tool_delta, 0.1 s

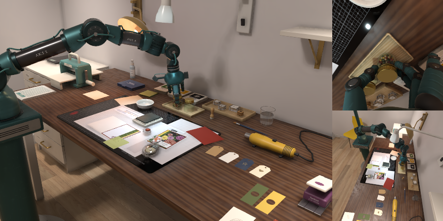R 58 557 1463, 14 99 3, 0 -3 100, 38, tips 0 -31 144, 35 94 137, 12 25 146, -12 24 146, -35 94 136. Camera 607, 0 39 92, 100 0 0

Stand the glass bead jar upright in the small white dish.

R500500500500500500485t500516495i500494504m500486496r500487496l500493504
